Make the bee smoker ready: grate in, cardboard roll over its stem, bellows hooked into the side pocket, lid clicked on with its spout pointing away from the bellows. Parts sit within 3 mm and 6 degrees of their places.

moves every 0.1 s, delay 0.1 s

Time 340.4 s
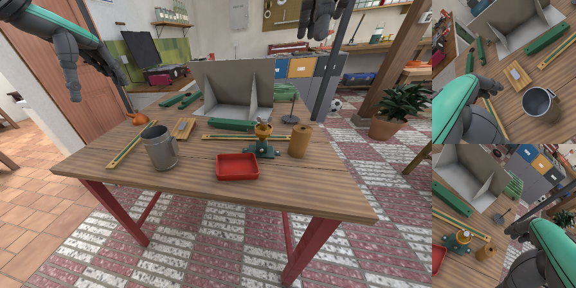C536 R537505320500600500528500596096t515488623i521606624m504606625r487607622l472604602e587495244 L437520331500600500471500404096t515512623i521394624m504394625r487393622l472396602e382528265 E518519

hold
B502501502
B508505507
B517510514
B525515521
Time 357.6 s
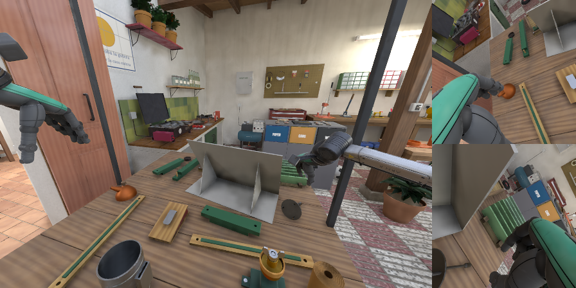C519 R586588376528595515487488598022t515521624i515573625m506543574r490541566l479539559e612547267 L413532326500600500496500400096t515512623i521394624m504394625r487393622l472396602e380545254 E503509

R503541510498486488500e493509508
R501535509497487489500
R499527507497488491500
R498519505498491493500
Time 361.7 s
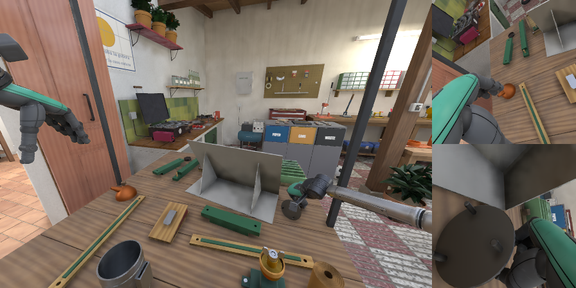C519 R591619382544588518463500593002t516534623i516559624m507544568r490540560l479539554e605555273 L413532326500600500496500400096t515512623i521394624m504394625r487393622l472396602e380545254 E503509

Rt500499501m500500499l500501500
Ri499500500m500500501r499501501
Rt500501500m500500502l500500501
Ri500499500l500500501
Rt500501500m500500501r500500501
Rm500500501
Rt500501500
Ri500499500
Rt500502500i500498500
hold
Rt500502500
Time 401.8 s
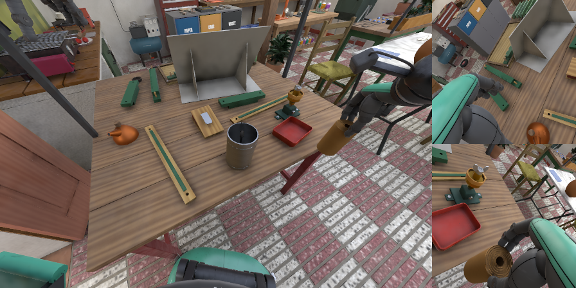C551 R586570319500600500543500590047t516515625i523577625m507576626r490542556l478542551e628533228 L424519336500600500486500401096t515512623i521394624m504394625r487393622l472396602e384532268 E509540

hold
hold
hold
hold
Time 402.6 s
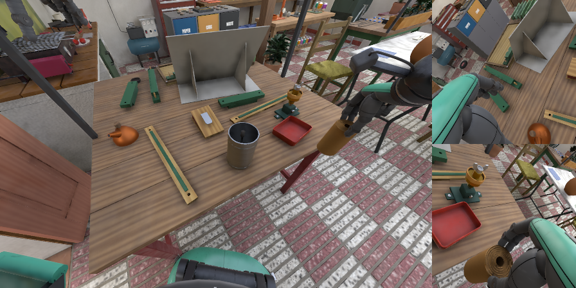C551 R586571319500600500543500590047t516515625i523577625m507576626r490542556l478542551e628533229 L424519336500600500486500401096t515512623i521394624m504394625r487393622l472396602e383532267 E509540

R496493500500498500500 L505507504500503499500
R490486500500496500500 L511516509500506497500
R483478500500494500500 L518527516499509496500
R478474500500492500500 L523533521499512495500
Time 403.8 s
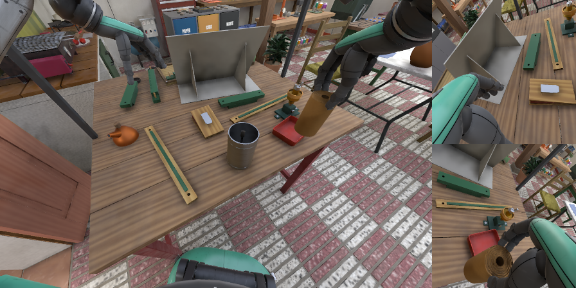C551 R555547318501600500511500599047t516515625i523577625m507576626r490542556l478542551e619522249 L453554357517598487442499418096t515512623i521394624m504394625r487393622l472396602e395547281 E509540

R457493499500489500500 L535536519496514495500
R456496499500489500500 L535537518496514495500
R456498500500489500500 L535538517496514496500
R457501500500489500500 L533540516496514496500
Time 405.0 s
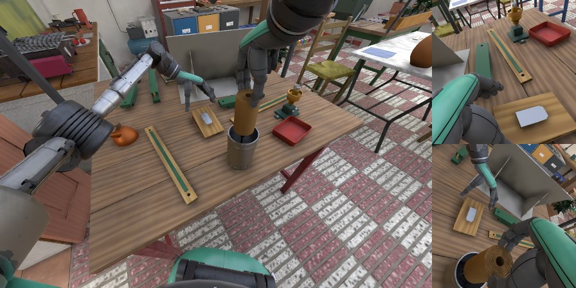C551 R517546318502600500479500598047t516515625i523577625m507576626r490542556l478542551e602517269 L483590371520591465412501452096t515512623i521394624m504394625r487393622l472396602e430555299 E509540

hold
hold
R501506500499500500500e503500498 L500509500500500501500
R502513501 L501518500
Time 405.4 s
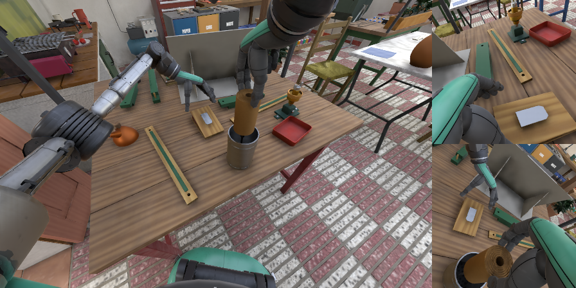C551 R517547318502600500479501598047t516515625i523577625m507576626r490542556l478542551e602517268 L483591371520592465412500452096t515512623i521394624m504394625r487393622l472396602e430555299 E509540

R502515501 L502521499
R501515501 L501518500e500504499
R500518500 L500517500
R500523499 L499514500
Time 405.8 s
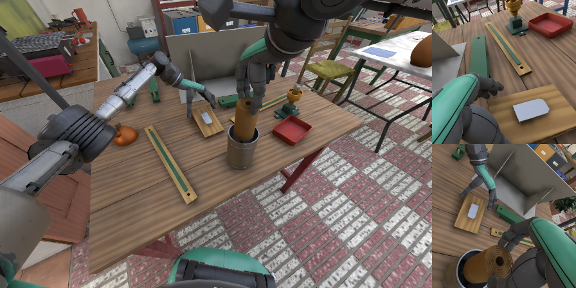C551 R518554318502600499479501598047t516515625i523577625m507576626r490542556l478542551e603520268 L483599371519592465412500452096t515512623i521394624m504394625r487393622l472396602e431557299 E509540

R500529499 L500508499
R500534500
R500533500 L500500500
R500528499 L500500500
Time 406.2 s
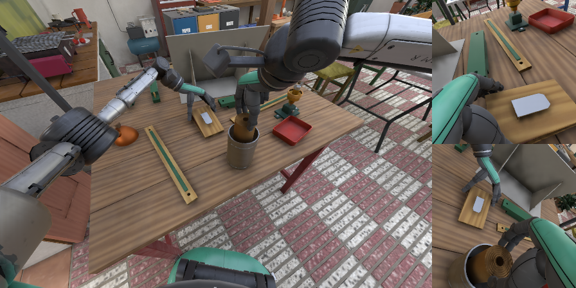C551 R518567318502600499479501598047t516515625i523577625m507576626r490542556l478542551e604525269 L483601371519592465412500452096t515512623i521394624m504394625r487393622l472396602e431558298 E509540

R500521499
R500514500
R500506500
hold
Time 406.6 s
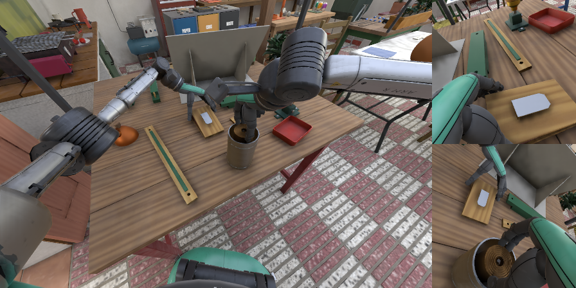C551 R518574318502600499479501598047t516515625i523577625m507576626r490542556l478542551e605528269 L483601371519592465412500452096t515512623i521394624m504394625r487393622l472396602e431558298 E509540

hold
Rt501510499i500496500m499495499r500501500 Lt500498501i500502501m500503500r500503500l500502501
Rt500503500i500499500m500498500 Lt500496501i500505501m500505500r500505500l500503502
R500500500t500499500i500501500m500501500r500499500 Lm500505500r500505500
Rt500499500i500501500r500499500 Lt500493501i500506500m500505500r500505500
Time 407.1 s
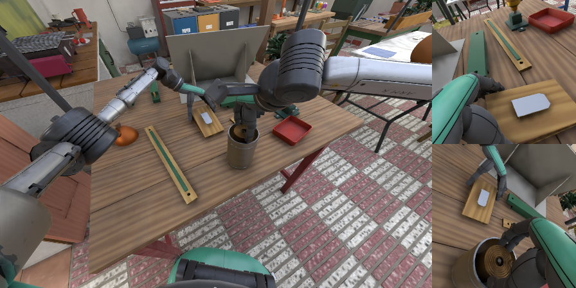C551 R518574318502600499479501598049t516514625i524578626m506577626r490542556l478542551e605528269 L483601371519592465412500452095t515508624i521399625m504398625r488398622l472398604e431558298 E509540

Rt500499500i500502500m500502500 Lt500494500i500505500m500505500r500505500l500503502
Rt500498500i500502500m500502500 Lt500495500i500505500m500505500r500505500l500504502
Rt500497500i500503500m500503500 Lt500496500i500505500m500505500r500505500
Rt500499500m500503500r500500503l500499503 Lt500499500i500501500m500505500r500505500l500502501
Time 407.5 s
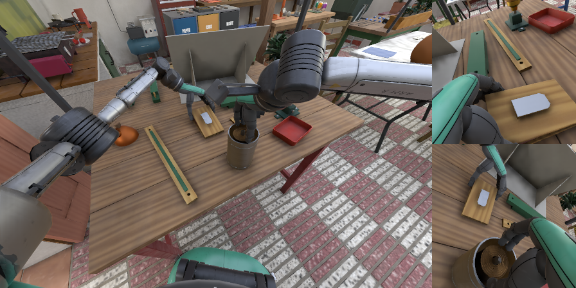C551 R518574318502600499479501598053t516512625i524580626m506580626r490542556l478542551e605528269 L483601371519592465412500452083t515502624i521405625m504405625r488404622l472402606e431558298 E509540

Rt500499500 Li500499500m500505500r500505500l500502501
Rt499499500 Lm500505500r500505500l500502501
Rr500499501 Lt500498500i500502500m499500500r500504500l501504502
Ri500502500m500502500 Lt500485501i500508501m500502500r500501500l501506502
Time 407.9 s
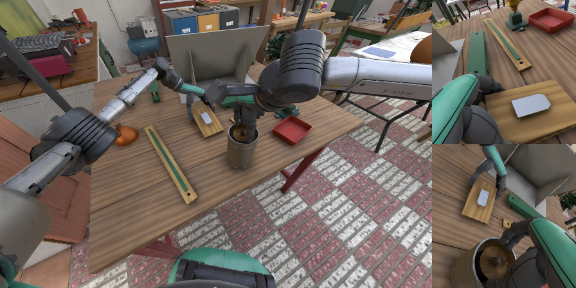C551 R518574318502600499479501598054t515512625i524581626m506581626r490541559l478541554e605528269 L483601371519592465412500452082t516503624i521405625m504409625r488409621l472405607e431558298 E509540

Lt500472500i500514501m500505500r500502500
Lt501464498i500518500m501509499r500504500
Rt500498499 Lt501467498r500506500
Ri500502499 Lt501467497i499520500m500512499l500502501
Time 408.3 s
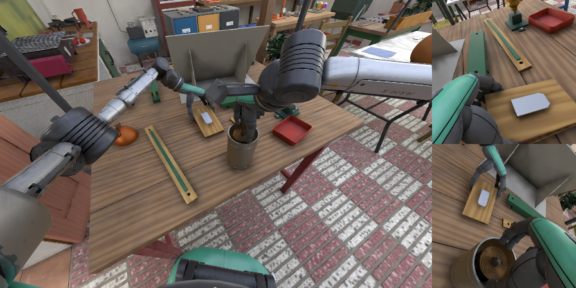C551 R518574318502600499479501598055t515512625i524581626m506582626r490541560l478541554e605528269 L483602371519592465412500452076t515498624i521406625m504408625r487408621l473410609e431558298 E509540

hold
hold
hold
Rt500499501m500501500
Ri500501501
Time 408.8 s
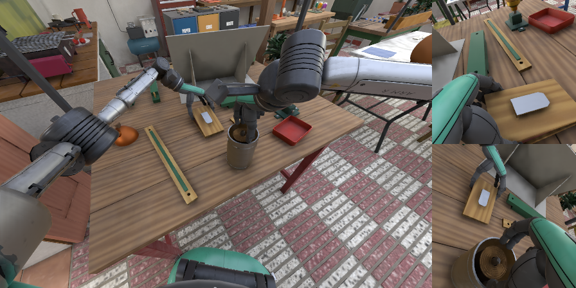C551 R518573318502600499479501598056t515511624i524582625m506582625r490541560l478541554e605528269 L483601371519592465412500452075t516497624i520406625m504409625r487409621l473412610e431558298 E509540

hold
Rt501499500
hold
R500499500
R500498500t500499500
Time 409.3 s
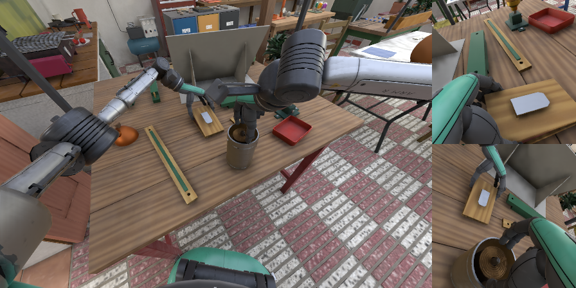C551 R518573318502600499479501598056t516511625i523582626m507582625r490541560l478541554e605528269 L483601371519592465412500452075t516497624i520406625m504409625r487409621l473412610e431558298 E509540

hold
hold
Rt500501500
Rm500499500
R499499500t499497500i500505500m500503500r500500502l500500501 L500497500t500469498i500521501m501511499r501506500
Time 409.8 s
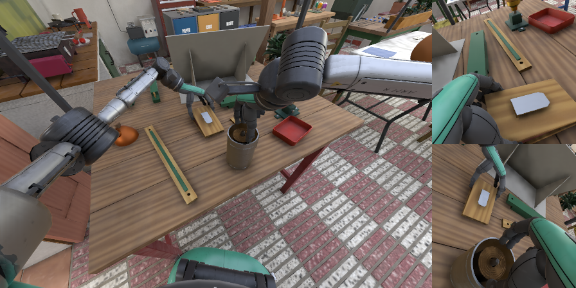C551 R518573318502600499479501598057t516510625i524582626m507583625r490541560l478541554e605528269 L483601371519592465412500452075t516497624i520406625m504409625r487409621l473412610e431558298 E509540

R499497500t499491500i500512500m500509500l501498503 L500488500
R500493499t499486500i500519499m500514500r500500502 L501477500
R500486499t500490500i500510500r500500502l501499503 L506466499502503502500
R503479500i500502500r500500502 L513462499505507503500
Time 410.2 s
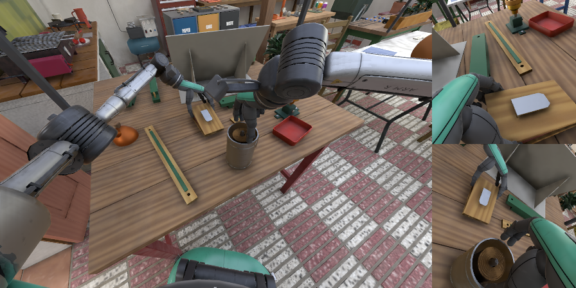C551 R518571318502600499479501598082t515499625i524598625m507594626r490541562l479539556e605527268 L484595371519592465412500452075t515497624i521406625m504409625r488409621l473412610e431556299 E509540

R516477506r500500502l500500502 L519467498509511504500
R531480512r500500502 L522476497511513504500
R542486517r500500502l500500502 L523482496512514504500
R548490519 L523485495512514504500
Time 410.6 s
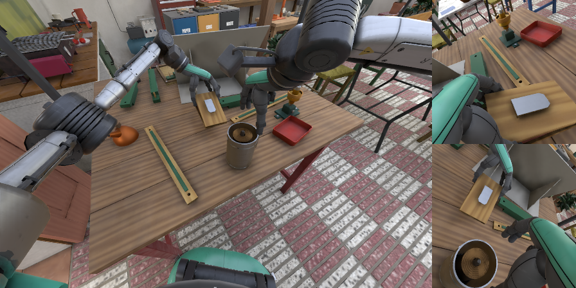C551 R526563322502600499479501598085t515497625i524597626m507597625r490541565l479539559e610526263 L491583371508597476406500467075t515497624i521406625m504409625r488409621l473412610e435551301 E509540

R550493521500499500500e520503475 L523486493513514503500
R551493521e517501476 L523487491513515502500
R551493520 L521487491513515502500
R550493520 L521487490513514501500
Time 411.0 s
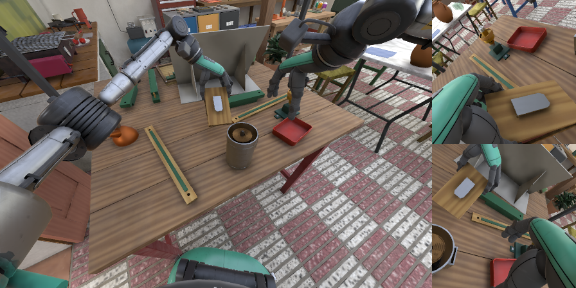C551 R547560331502600499478501598085t515497625i524597626m507597625r490541566l479539560e618527253 L500578369501600494401500488075t515497624i521406625m504409625r488409621l473412610e437549301 E509540

R548494519 L521489488512514500500
R544494519 L521489488512514499500e498500500
R535495514 L520489487513514499500e496500500
R524496509 L519488486513515498500
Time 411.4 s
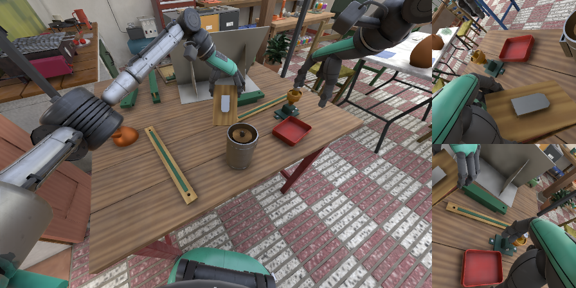C551 R566557339501600499478501598085t515497625i524597626m507597625r490541566l479539560e620529248 L509574365501599512400500508075t515497624i521406625m504409625r488409621l473412610e436549301 E509540

R512497504 L518488484513515497500
L517489483512514497500
L515490483512514496500
R499500500 L515489483512514495500
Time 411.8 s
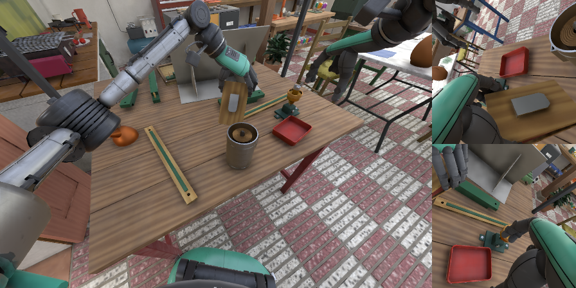C551 R571556341501600499478501598085t515497625i524597626m507597625r490541566l479539560e621529248 L517569359509595530404499529075t515497624i521406625m504409625r488409621l473412610e434551301 E509540

L514489482512514495500
L513489481512515495500
L512490480511515494500
L512490479511514493500
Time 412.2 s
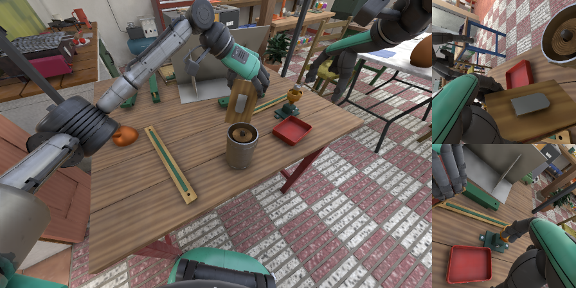C551 R571556341502600499478501598085t515497625i524597626m507597625r490541566l479539560e621529248 L524564352523587544413499549075t515497624i521406625m504409625r488409621l473412610e432555300 E509540

L510490479510514492500
L509489479510515491500
L507491479510515491500
L507491478509514491500
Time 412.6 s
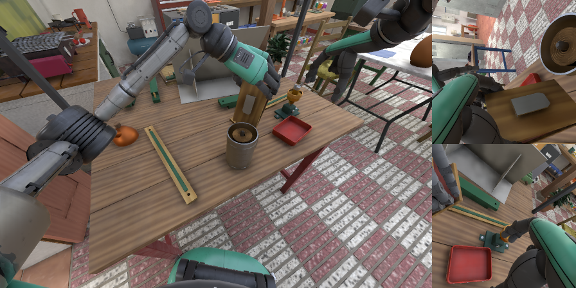C551 R571556341502600499478501598085t515497625i524597626m507597625r490541566l479539560e621529248 L529560343543576549425500566075t515497624i521406625m504409625r488409621l473412610e429559297 E509540

L507490476509514491500e493509495
L506491475508514491500
L504500475505510493500
L503509477503506495500
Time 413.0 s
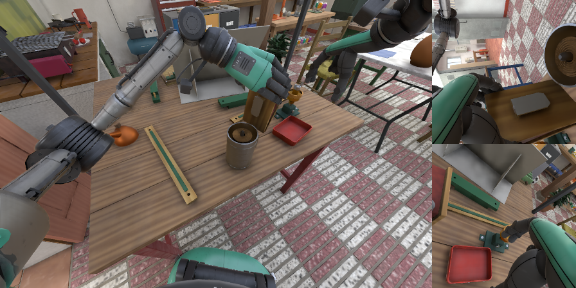C551 R571556341502600499478501598085t515497625i524597626m507597625r490541566l479539560e621529248 L532556333561563548439499579075t515497624i521406625m504409625r488409621l473412610e426564295 E509540

L502516486
L501519495
L500514500500501500500
L500505500
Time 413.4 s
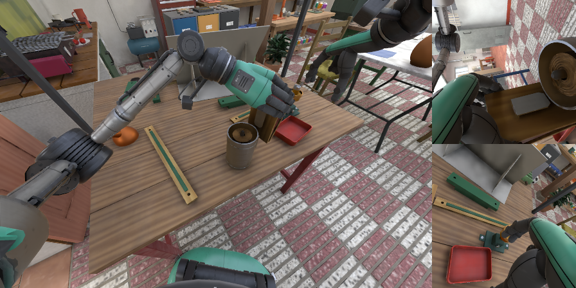C551 R571556341502600499478501598085t515497625i524597626m507597625r490541566l479539560e621529248 L533563329565560547442499581075t515497624i521406625m504409625r488409621l473412610e425569292 E509540

hold
hold
hold
hold
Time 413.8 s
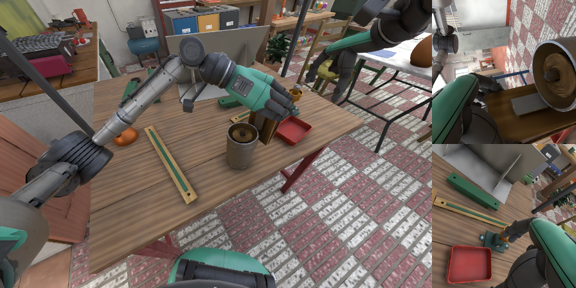C551 R571556341502600499478501598085t515497625i524597626m507597625r490541566l479539560e621529248 L533563329565560546443499582075t515497624i521406625m504409625r488409621l473412610e425569292 E509540

L498501499
L496502498499502500500
L495503498499503500500
L495503499
L496503499499502499500
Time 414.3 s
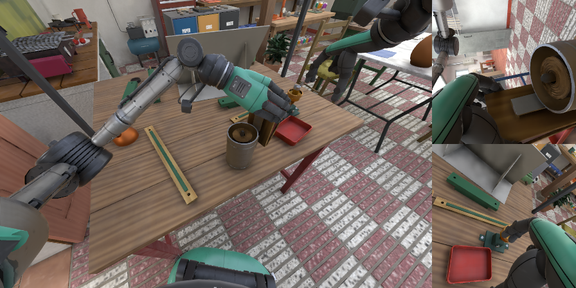C551 R571556341502600499478501598085t515497625i524597626m507597625r490541566l479539560e621529248 L532565328566560544445500583075t515497624i521406625m504409625r488409621l473412610e424570291 E509540

L497504498
L498505499500501500500
L499505499
L500505500
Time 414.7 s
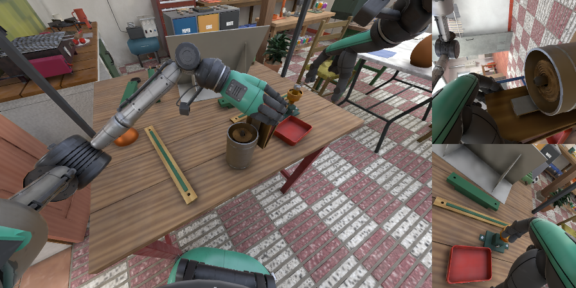C551 R571556341502600499478501598085t515497625i524597626m507597625r490541566l479539560e621529248 L531567328568560542446501584075t515497624i521406625m504409625r488409621l473412610e423571290 E509540

L500506500
L500506500
L500505500
L500505500
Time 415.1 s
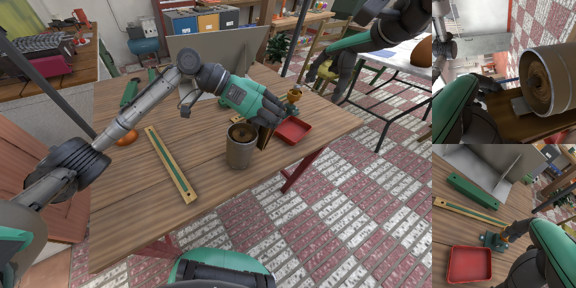C551 R571556341502600499478501598085t515497625i524597626m507597625r490541566l479539560e621529248 L531569328568560542446501584075t515497624i521406625m504409625r488409621l473412610e423572290 E509540

L499505500
L499505499
L500504499
L500505500i500520500r500506501
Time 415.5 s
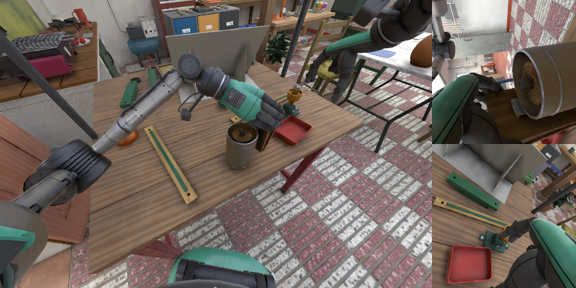C551 R571556341502600499478501598085t515497625i524597626m507597625r490541566l479539560e621529248 L531572328568560542446501584075t515497624i521406625m504409625r488409621l473412610e423573289 E509540

L500505500
L500506499
L500505499
L499505500
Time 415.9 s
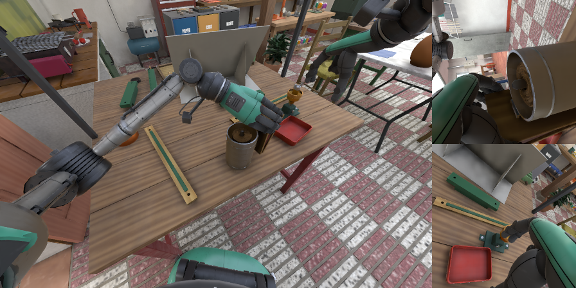C551 R571556341502600499478501598085t515497625i524597626m507597625r490541566l479539560e621529248 L531574328568560542446501584075t515497624i521406625m504409625r488409622l473412610e422574288 E509540

L499505500
L500505499
L500505499
L500505500
